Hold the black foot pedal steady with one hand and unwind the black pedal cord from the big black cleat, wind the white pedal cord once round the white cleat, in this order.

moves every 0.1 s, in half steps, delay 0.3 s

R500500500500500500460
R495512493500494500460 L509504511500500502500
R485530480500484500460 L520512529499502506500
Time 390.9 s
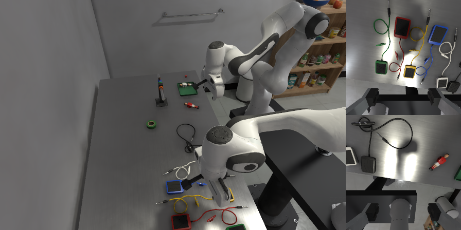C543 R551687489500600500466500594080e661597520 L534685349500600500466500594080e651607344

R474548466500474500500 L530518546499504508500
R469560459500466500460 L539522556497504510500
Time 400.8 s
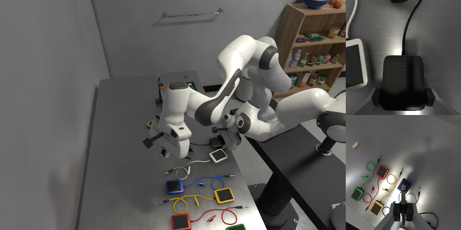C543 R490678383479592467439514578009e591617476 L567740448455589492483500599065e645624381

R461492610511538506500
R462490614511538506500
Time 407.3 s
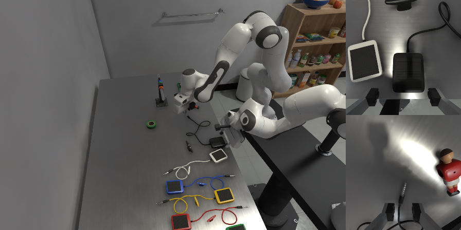C543 R522731505500600500572500569028e604600500 L570731445455589493483500599080e648618377

R472498393498460500500 L538464388502498484500
R473502389498460500500 L538466382502498484500
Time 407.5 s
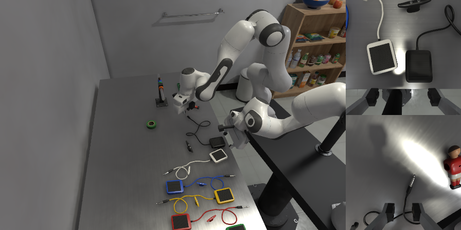C543 R519727498500600500566500575028e607599501 L574725437459591494483499599080e653612372

R473502389500458502500 L541466380500500484500
R471502387500458502500 L541466380500500484500
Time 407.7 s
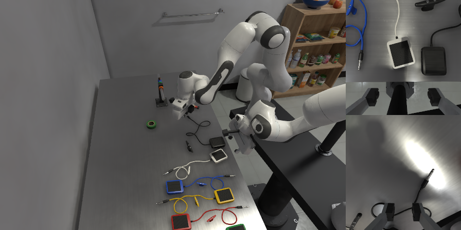C543 R517727486501600501554499584028e606600498 L578721425463593495484499599080e658606365

R471502389498460500500 L538466382502498484500
R469502389498458500500 L539466380500498482500
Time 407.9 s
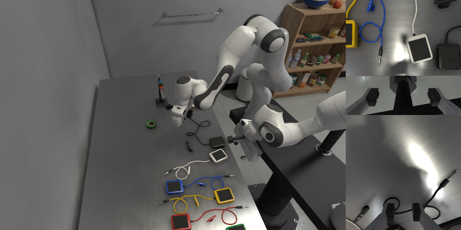C543 R513727474501600501540499592028e604602493 L582717412468595496484499599080e666600358

R471504389498458502500 L539464380500498482500
R471504387498460502500 L541464380500498484500
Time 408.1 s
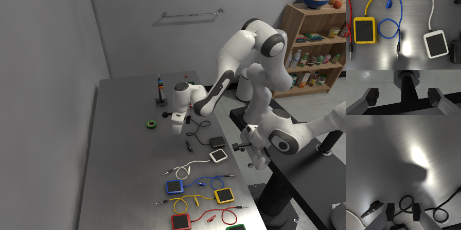C543 R510727461500600501524499597028e601605488 L587714399473596497484499599080e675596353

R471502389498460500500 L540464382500498484500
R469502389498458500500 L538466382500498484500
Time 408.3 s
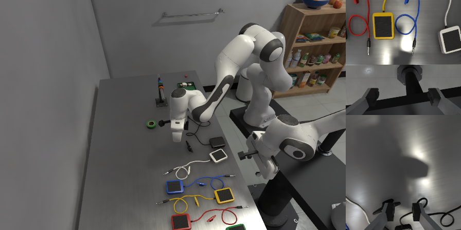C543 R507727449501600501508499600028e598608484 L591710385479598497484499599080e686594350

R469504391498458502500 L538466384502498484500e567506467
R472504395498462502500 L537466390502498484500
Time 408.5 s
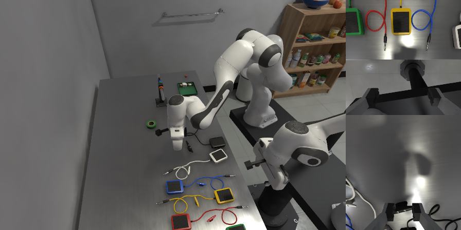C543 R504727436500600501492499600028e595612479 L596706372485599498484499599080e695593346

R475504406498466502500 L534470402500500486500
R478504426498472502500 L524478425499500490500
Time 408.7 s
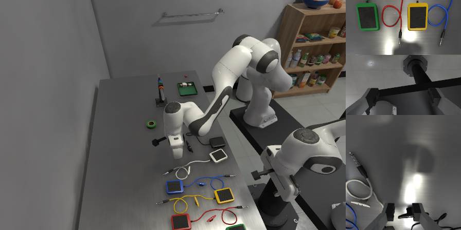C543 R500728424501600501475500597028e592617474 L600702359490600499484499599080e704593343

R485502447498480500500 L517486448499498492500
R490502470498490500500 L510492471
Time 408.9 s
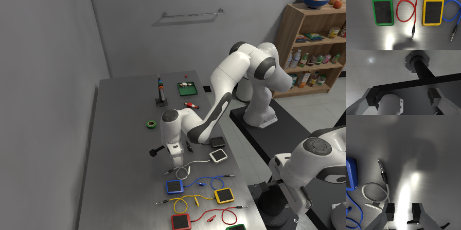C543 R498728412500600501461500592028e589623470 L604698348495600500483499599080e711594339

R493500489 L504494486
L501498494
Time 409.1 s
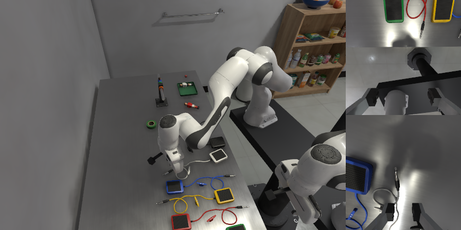C543 R496728404500600500452500588028e586629467 L606696340498600501484499599080e715595338

R498500500500500502500
hold
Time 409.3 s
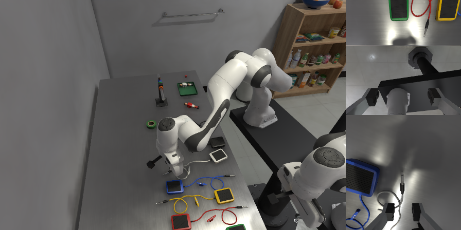C543 R495728402501600500449500586028e585631466 L607696338499600500483499599080e716596338

hold
R502512502500496500500
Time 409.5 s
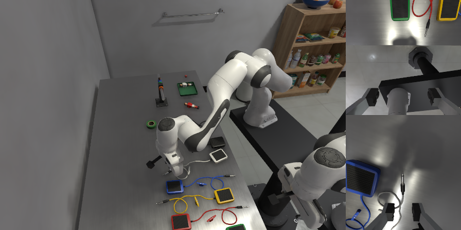C543 R495728402500600500450500586028e585632466 L607695337500600500483500599080e717596338

R506526503500492500500
R506540503500492498500e497514490
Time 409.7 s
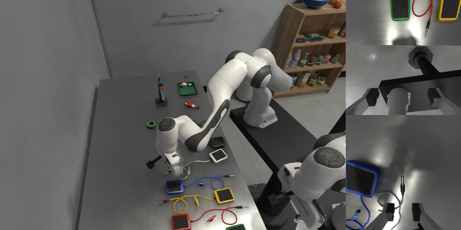C543 R494728402500600500449500586028e585632465 L607695337500600500483500599080e716596338

R504542501498494500500
R502540500
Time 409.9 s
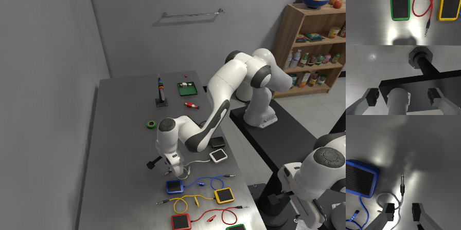C543 R495730402500600500448500585028e585632465 L607695337500600500483500599080e716596338

R502534500500498500500
R502526500
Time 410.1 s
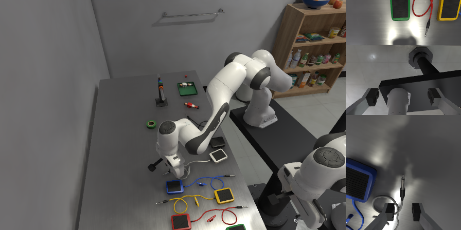C543 R495735402500600500445500584028e584633464 L607695337500600500483500599080e716596338

R502516500
R500508500
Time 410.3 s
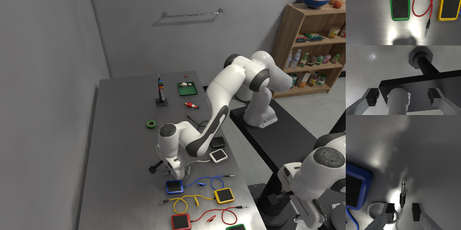C543 R496739402500600499444501583028e584635464 L607695337500600500483500599080e716596338

hold
hold
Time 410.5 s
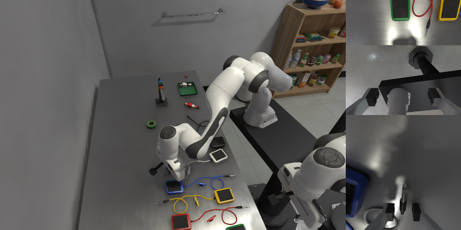C543 R496741402500600500444500583028e583637463 L607695337500600500483500599080e716596338

R500498500500500500472
hold
